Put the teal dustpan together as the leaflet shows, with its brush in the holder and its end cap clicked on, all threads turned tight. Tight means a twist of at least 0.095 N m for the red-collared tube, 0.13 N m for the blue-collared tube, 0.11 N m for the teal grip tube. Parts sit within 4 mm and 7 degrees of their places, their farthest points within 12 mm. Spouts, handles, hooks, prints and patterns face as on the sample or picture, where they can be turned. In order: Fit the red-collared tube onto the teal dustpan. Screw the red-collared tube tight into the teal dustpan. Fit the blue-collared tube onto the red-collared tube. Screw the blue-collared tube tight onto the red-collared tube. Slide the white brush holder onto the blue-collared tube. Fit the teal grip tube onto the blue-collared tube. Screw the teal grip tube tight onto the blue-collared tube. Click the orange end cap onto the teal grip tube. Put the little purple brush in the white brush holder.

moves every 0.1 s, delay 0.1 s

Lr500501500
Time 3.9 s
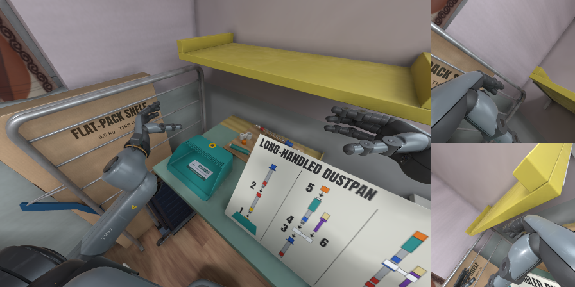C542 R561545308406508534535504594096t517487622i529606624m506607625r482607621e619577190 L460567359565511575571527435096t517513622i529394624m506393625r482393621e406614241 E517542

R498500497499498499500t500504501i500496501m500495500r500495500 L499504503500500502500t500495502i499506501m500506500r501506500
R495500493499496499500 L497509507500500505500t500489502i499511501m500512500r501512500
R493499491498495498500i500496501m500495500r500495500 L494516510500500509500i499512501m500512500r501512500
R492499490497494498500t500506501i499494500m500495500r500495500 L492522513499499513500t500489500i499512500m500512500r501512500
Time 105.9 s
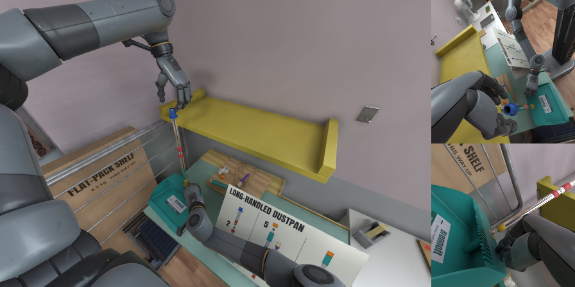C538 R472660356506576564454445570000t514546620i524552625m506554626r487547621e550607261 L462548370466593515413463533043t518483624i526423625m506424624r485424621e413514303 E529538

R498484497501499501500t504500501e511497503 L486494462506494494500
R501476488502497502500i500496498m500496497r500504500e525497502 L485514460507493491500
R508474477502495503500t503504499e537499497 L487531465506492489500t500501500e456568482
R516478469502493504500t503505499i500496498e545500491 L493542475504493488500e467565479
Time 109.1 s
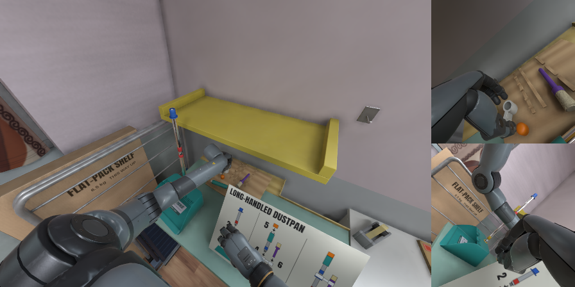C538 R506639298470574560446435554000t515542621i524551625m506552625r487551621e613592227 L515663404501600504449504414044t517483624i526423625m506423624r485423621e445611309 E529538

L505506521497492501500
L500502511499495501500
Rt501500500
hold
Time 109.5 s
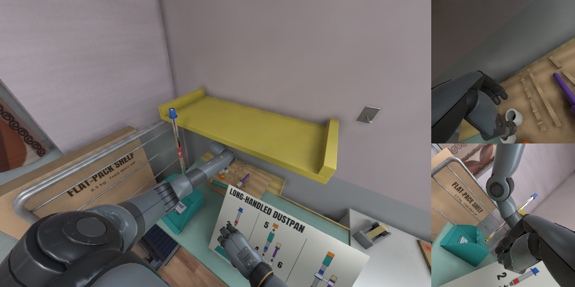C538 R506639298470574560446435554000t515542621i524551625m506552625r487551621e613592227 L518666411500600500458500409044t517484624i526423625m506423624r485423621e458606315 E529538

hold
L500500501
hold
L500503501
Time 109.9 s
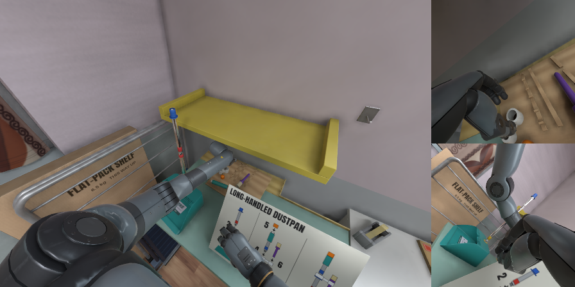C538 R506639298470574560446435554000t515542621i524551625m506552625r487551621e613592227 L518665411500600500459500409044t517483624i526423625m506423624r485423621e458606315 E529538

L499509501
L499515501501499500500
L500520501
L500520501
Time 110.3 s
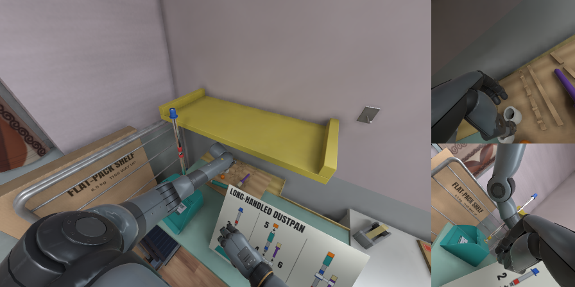C538 R506639298470574560446435554000t515542621i524551625m506552625r487551621e613592227 L518672412500600501459501409044t517483624i526423625m506423624r485423621e461606315 E529538

L500516500
L500510500
L500504500
Rt502501500
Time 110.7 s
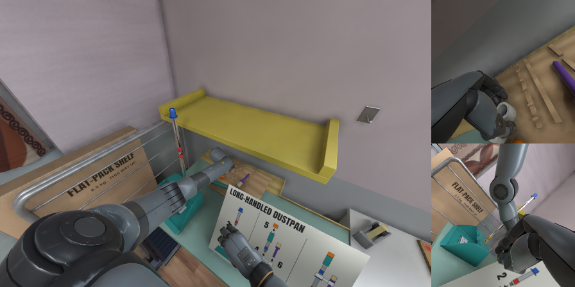C538 R506639298470574560446435554000t515542621i524551625m506552625r487551621e613592227 L518676412500600501459501409044t517483624i526423625m506423624r485423621e464606315 E529538

hold
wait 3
L500500498
L501499497
L501499498
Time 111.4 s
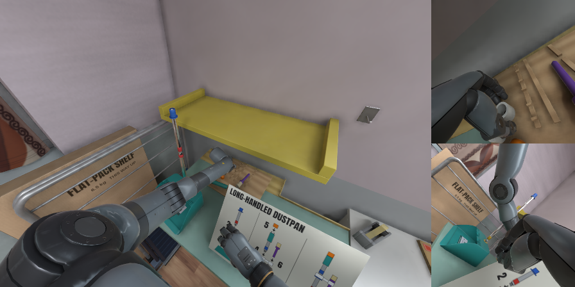C538 R506639298470574560446435554000t515542621i524551625m506552625r487551621e613592227 L518676411500600501459501409044t517484624i526423625m506423624r485423621e463606314 E529538

hold
hold
L500500500500501500500t500494500i499506500m500505500r500505500
L500499500500502500500
L500499500500500500500i499506500m500505500
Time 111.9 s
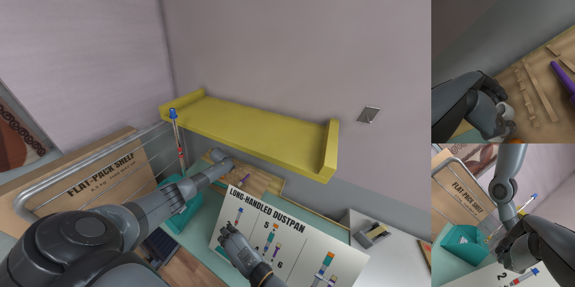C538 R506639298470574560446435554000t515542621i524551625m506552625r487551621e613592227 L518676411500600501458501409036t517480624i526428625m506427624r485426621e463606314 E529538

Lt500496500i499506500m500505500r500504500
Lt500496500i499506500m500505500r500504500
Lt500496500i499506500m500505500r500504500
Lt500495500i499506500m500505500r500504500
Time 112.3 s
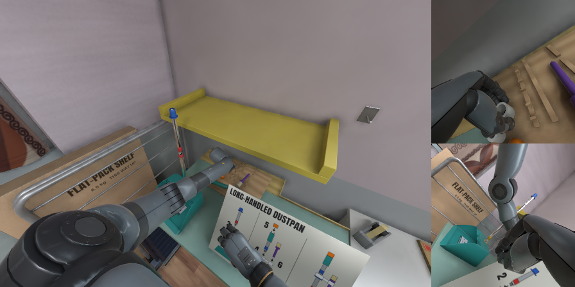C538 R506639298470574560446435554000t515542621i524551625m506552625r487551621e613592227 L518676411500600501459501409026t517476624i525434625m506432624r485430621e463606314 E529538

Lt499500500i499507500m500499500r500504500
Rt501500500 L501500501t500493498i500504498m500501499r501508500
L501500502t501486496i500506497m500503498
Lt502488497i500503498m500503499
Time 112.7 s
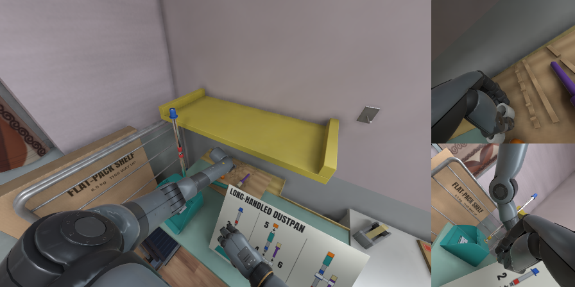C538 R506639298470574560446435554000t515542621i524551625m506552625r487551621e613592227 L518676412500600501459501409023t516474623i525437625m506433624r486439621e464606315 E529538

Lt502489497i500506498
L500499500m500504499
L500496500i499507498
L500488500
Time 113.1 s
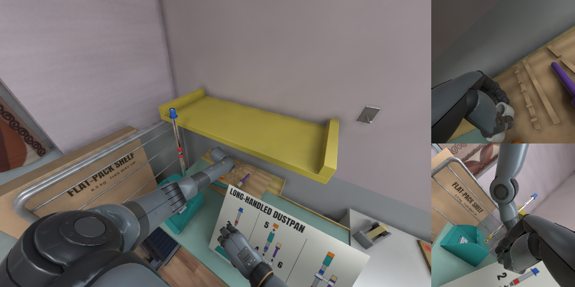C538 R506639298470574560446435554000t515542621i524551625m506552625r487551621e613592227 L518675412500600501459501409023t517473623i525436625m506432624r486440621e464606315 E529538

L499482500
L499479500
L500480500
L500488500
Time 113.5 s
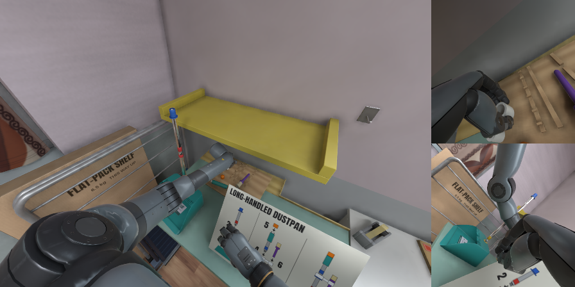C538 R506639298470574560446435554000t515542621i524551625m506552625r487551621e613592227 L518667412500600501459501409023t517473623i525436625m506432624r486440621e460606315 E529538

L500496500
hold
hold
L498498492501499496500
L495496482502499492500
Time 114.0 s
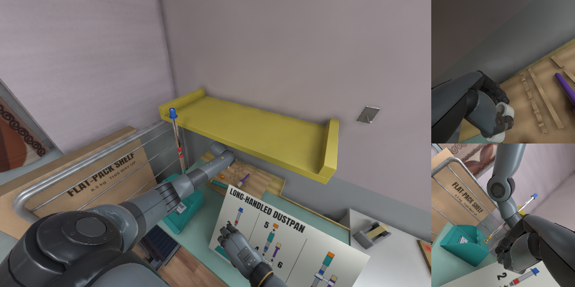C538 R506639298470574560446435554000t515542621i524551625m506552625r487551621e613592227 L518666412500600501459501409023t517473623i525436625m506432624r486440621e459606315 E529538

L491494472503498488500t502489498m500505499
L489491464504498485500t502487497i499508497m500505498
L486491458503498483500t502485496i499509497m500506498
L486490454502498482500t502484496i499509497e460519452
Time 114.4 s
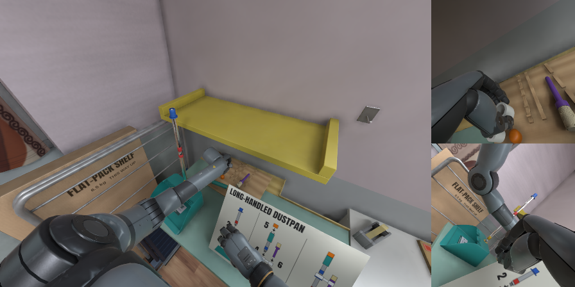C538 R506639298470574560446435554000t515542621i524551625m506552625r487551621e613592227 L515663398520598506463513408022t517473623i525437624m506433624r486440621e441618298 E529538

L485490454501498482500i499509498e463514450
L483490454500498482500e466509450
L481490455498498483500e467502451
L478490456496498483500
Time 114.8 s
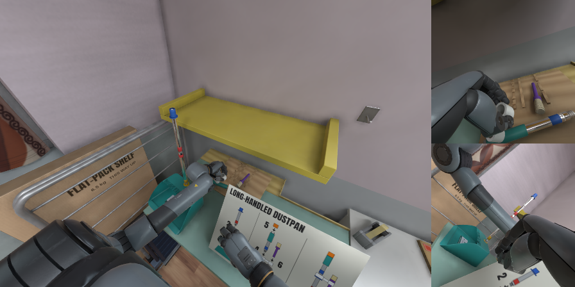C538 R506639298470574560446435554000t515542621i524551625m506552625r487551621e613591227 L509658378545589509471524407022t517473623i525437625m506433624r486440621e426622276 E529538

L476489458494498483500
L474488460492498483500
L472485463490498484500
L470484466488498486500
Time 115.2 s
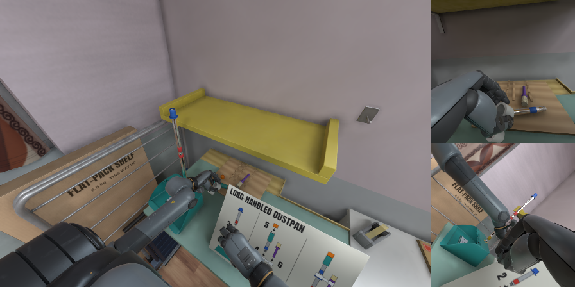C538 R506639298470574560446435554000t515542621i524551625m506552625r487551621e613592227 L499652360565576503480521404022t517473623i525437625m506433624r486440621e411616259 E529538

L467483471486497488500
L466482477485496490500
L466481483484496492500
L466480488483496494500
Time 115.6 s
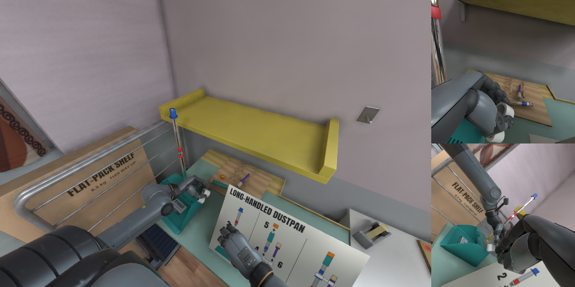C538 R506639298470574560446435554000t515542621i524551625m506552625r487551621e613592227 L485644348577563492487504401022t517473623i525437625m506433624r486440621e395600252 E529538

L467478494482495497500
L468477497482495498500
L469475500482494499500
L470473503483494501500
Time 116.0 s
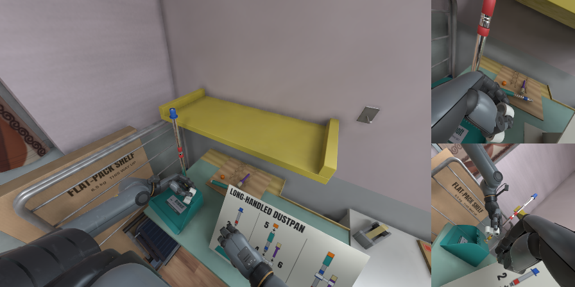C538 R506639298470574560446435554000t515541621i524551625m506552625r487551621e613592227 L471634345581556482494477403022t517473623i525437625m506433624r486440621e387586250 E529538

L472471505483494502500
L473471506484493503500
L475472506485492504500
L478473505486492504500
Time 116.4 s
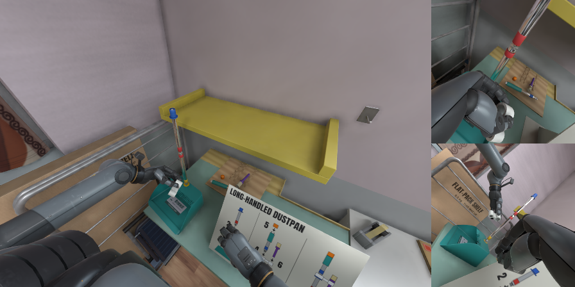C538 R506639298470574560446435554000t515541621i524551625m506552625r487551621e613592227 L458621346581554478506454411022t517473623i525437625m506433624r486440621e383578252 E529538

L483478504489494503500e498494506
L489484503492496503500e501505505
L494492502e502507503
L498498501499499500500t502490498i500506498m500505498
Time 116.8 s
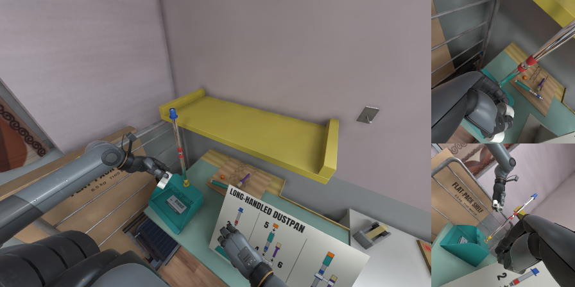C538 R506639298470574560446435554000t515541621i524551625m506552625r487551621e613592227 L452613348581554476516442420022t517473623i525437625m506433624r486440621e383578254 E529538

hold
hold
L500499500m500504499
R500497500t501501501 L500496500
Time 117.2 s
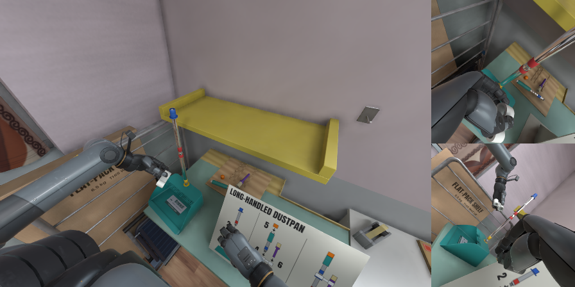C538 R506639298470574560446435554000t515541621i524551625m506552625r487551621e613592227 L452613348581554477516442420022t517474623i525437624m506433624r486440621e383578254 E529538

R500491500i500498499e500491500 L500490500e500490501
R500483500e500482500 L500484500e500481501
R500478500e500478500 L500478499e500477501
R500475499e501478500 L500474499e500478501
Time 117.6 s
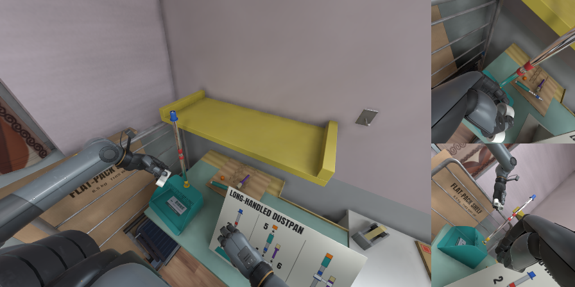C538 R506639298470574560446435554000t515542622i524551625m506552625r487551621e613590227 L452612348581554477516442420022t517474623i525437625m506433624r486440621e383576253 E529538

R500476499e501478500 L501476500e500479501
R500478500e500479499 L501478500e500480501
R500479500e500479499 L500479500e500479500
R500479500i500498499e500479500 L500480500e500479500
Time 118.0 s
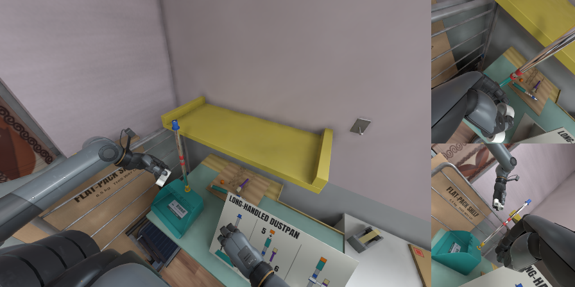C538 R506638298470574560446435554000t515542622i524552625m506552625r487551621e613590227 L452611348581554477516442420022t517474623i525437625m506433624r486440621e383576254 E529538

R500478500e500479500 L500479500e500479501
R500479500e500479500 L500479500e500479500
R500480500e500479500 L500479499e500479500
R500479500e500479500 L500479499e500479500
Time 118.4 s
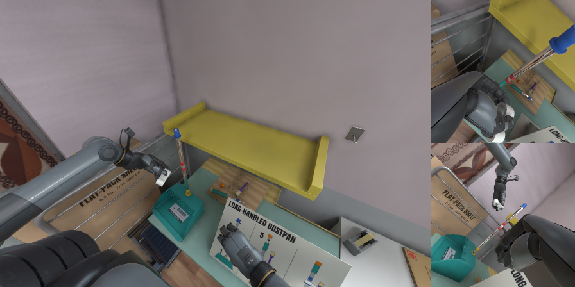C538 R506638298470574560446435554000t515542622i524552625m506552625r487551621e614590227 L452611348581554477516442420022t517474623i525437625m506433624r486440621e383576254 E529538

R500480500i500499500e500479500 L500480500e500479501
R500481500e500479500 L500481500e500479501
R500485500e499481500 L500485500e500480500
R500491499i500498499e499487500 L500491500e500486500
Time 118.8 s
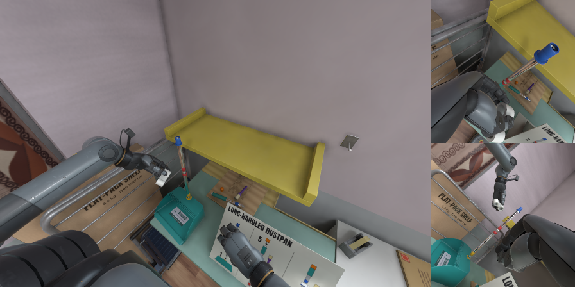C538 R506638298470574560446435554000t515542622i524552625m506552625r487551621e613590227 L452612348581554477516442420022t517474623i525437625m506433624r486440621e383576254 E529538

Re500495500
R500499500 L500499500
hold
hold
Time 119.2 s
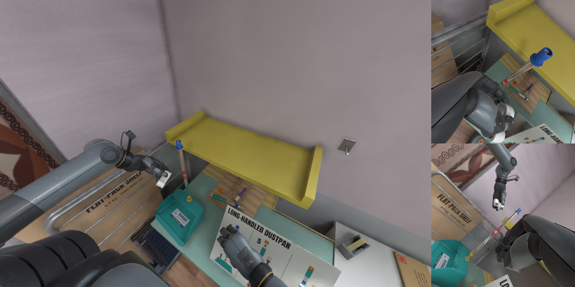C538 R506639298470574560446435554000t515542622i524552625m506552625r487551621e613592227 L452613348581554477516442420022t517474623i525437625m506433624r486440621e383578254 E529538

hold
L499492503497498504500
L499483506495495507500
L499475510492492511500
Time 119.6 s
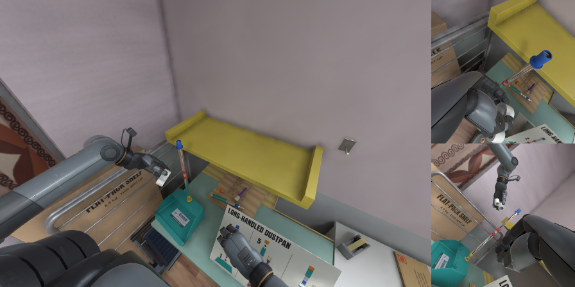C538 R506639298470574560446435554000t515542622i524552625m506552625r487551621e613592228 L451610349579557477522440423022t517474623i525437625m506433624r486440621e382575257 E529538

L499469514490489514500t501488497i500507498m500505498
L500465516489487517500t501486497i499508498m500506498
L502465516489486518500t501484496
L504466516490485519500
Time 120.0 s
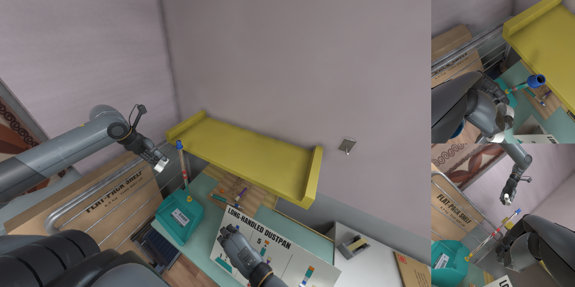C538 R506639298470574560446435554000t515542622i524552625m506552625r487551621e613592227 L451598355569570481546437438022t517473623i525437625m506433624r486440621e381565268 E529538

L506469516491484519500t502485496i499509497
L508472517492484519500
L510475517492484518500
L512479517493484518500
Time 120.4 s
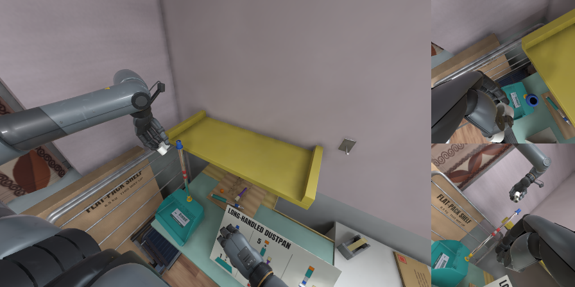C538 R506639298470574560446435554000t515542622i524552625m506552625r487551621e613592227 L453584363548586485579450464022t517473623i525437625m506433624r486440621e390541291 E529538

L513482517493484519500
L515486517493483519500
L517491517493483518500
R501500500 L516501516494485517500
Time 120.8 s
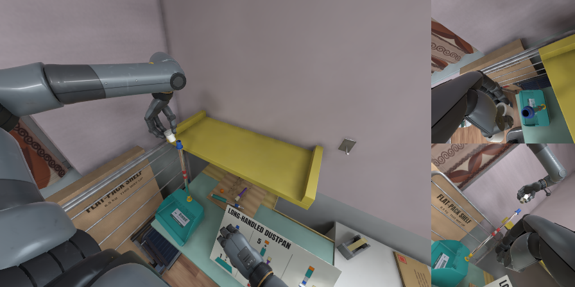C538 R506639298470574560446435554000t515542622i524552625m506552625r487551621e613592227 L458579371526595485596472491022t517473623i525437625m506433624r486440621e412520305 E529538

L514510513495487515500
L508516507497492508500
L502517502500498502500
L498510499t502488497i500507498
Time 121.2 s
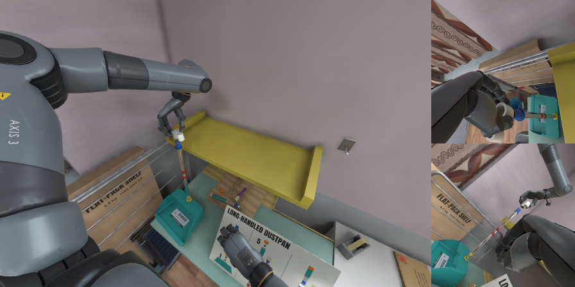C538 R505639298470574560446435554000t515542622i524552625m506552625r487551621e612591227 L461585374515597483599486505022t517473623i525437625m506433624r486440621e426516311 E529538

Lt502490498i500505499m500505498
hold
hold
hold
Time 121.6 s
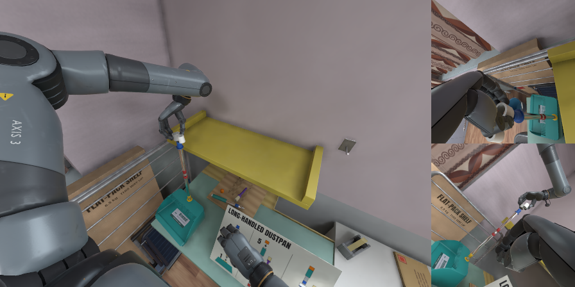C538 R506639298470574560446435554000t515542622i524552625m506552625r487551621e614592228 L462585374515597483599485504022t517474624i525437625m506433624r486440621e427516312 E529538

hold
hold
L499500500
hold
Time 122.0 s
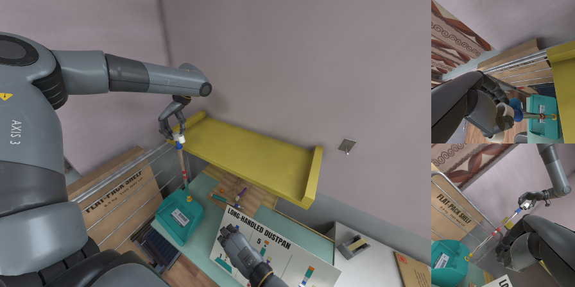C538 R506639298470574560446435554000t515542622i524552625m506552625r487551621e613591227 L462585374515597483599485504022t517474624i525437625m506433624r486440621e426516312 E529538

hold
hold
L500503500501500500500
L499506500502500499500
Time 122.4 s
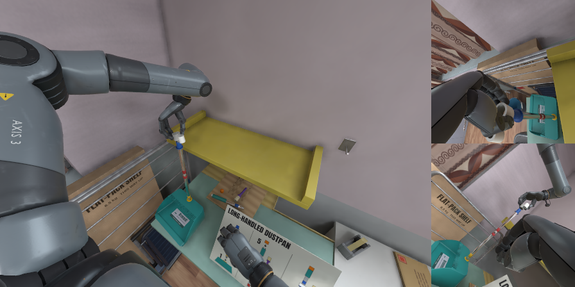C538 R506639298470574560446435554000t515542622i524552625m506552625r487551621e613591227 L462586374515598484599485504022t517474624i525437625m506433624r486440621e426516312 E529538

L499505499
L499504499501500500500
L500503500
L501502500
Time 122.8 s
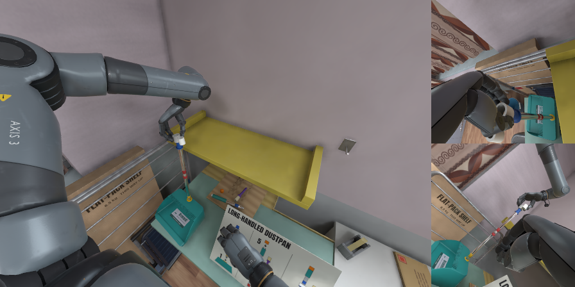C538 R506639298470574560446435554000t515542622i524552625m506552625r487551621e613592227 L462588374516598486599485504022t517474624i525437625m506433624r486440621e426517312 E529538

L502501499
L502501498
L502500498
L502500498
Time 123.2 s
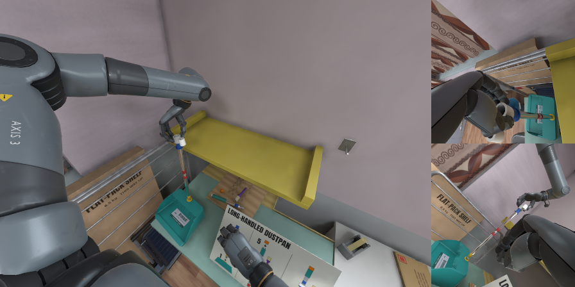C538 R506639298470574560446435554000t515542622i524552625m506552625r487551621e613591227 L462589374516598486599485504022t517474624i525437625m506433624r486440621e425516312 E529538

L502500499
L502501499501500502500
L502502499503500505500
L502502498505500507500
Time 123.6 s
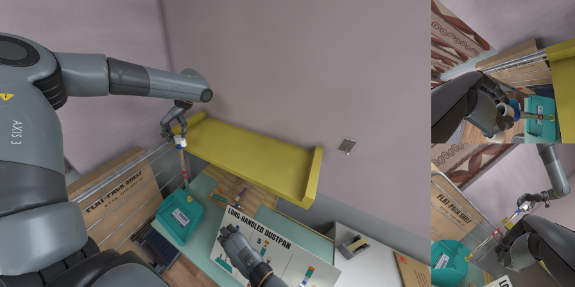C538 R506639298470574560446435554000t515542622i524552625m506552625r487551621e613591227 L463589373512598488599488503022t517474624i525437625m506433624r486440621e427516312 E529538

L502502498506500508500
L501503499506500508500
L500502500504500505500
L500501500
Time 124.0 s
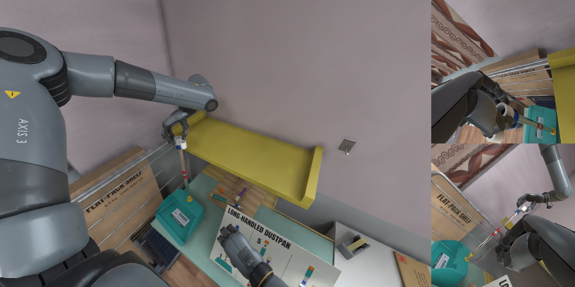C538 R506639298470574560446435554000t515542622i524552625m506552625r487551621e613592228 L463590373502600496600498503022t517474624i525437625m506433624r486440621e429515312 E529538

hold
hold
hold
hold
L500500499
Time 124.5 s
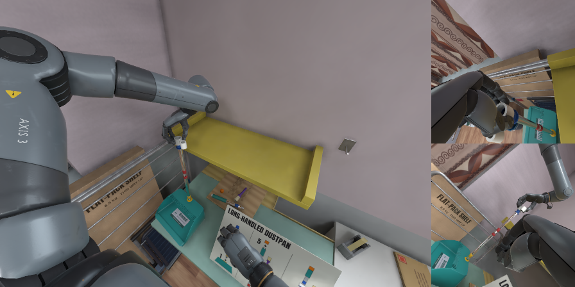C538 R506639298470574560446435554000t515542622i524552625m506552625r487551621e613592227 L463590373502600496600498503022t517474624i525437625m506433624r486440621e429515312 E529538

L499500499
hold
hold
hold
L501502499502497502500
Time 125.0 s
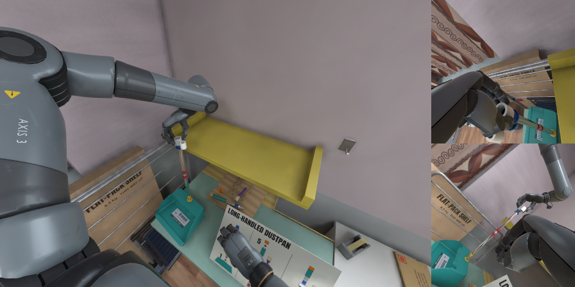C538 R506639298470574560446435554000t515542622i524552625m506552625r487551621e613591227 L463590373502600496600498503022t517474624i525437625m506433624r486440621e429515312 E529538

L501505499503494503500
L501506499502494502500
L501506500501494501500
L500507500500494501500
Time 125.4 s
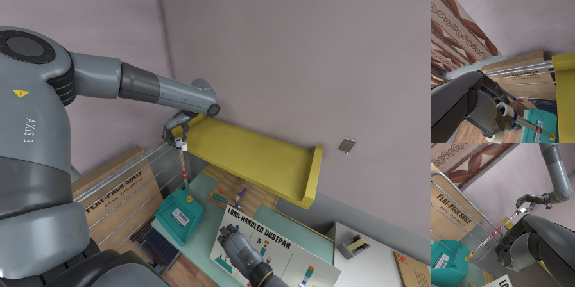C538 R506639298470574560446435554000t515542622i524552625m506552625r487551621e613591227 L463593373499600499599501512022t517474624i525437625m506433624r486440621e432515313 E529538

L500506500500494500500
hold
L500501499
L500500499500500500500
